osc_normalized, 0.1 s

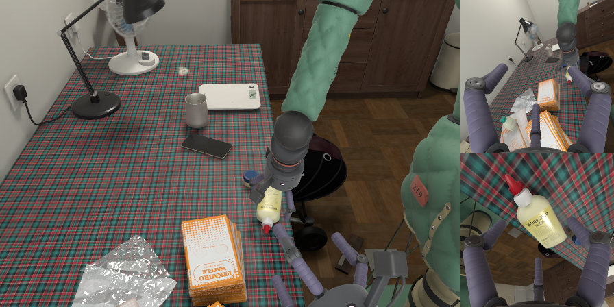R 497 -83 44, 6 -17 -98, 98 -17 9, 102. L 523 254 309, 31 -95 -7, -95 -31 1, 102. Camera 608 555 722, 0 -77 -64, -100 1 -1

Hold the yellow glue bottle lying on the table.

[0.000, -0.005, -0.026, 0.000, 0.000, 0.000, -1.00, 0.000, 0.000, 0.000, 0.000, 0.000, 0.000, -1.00]
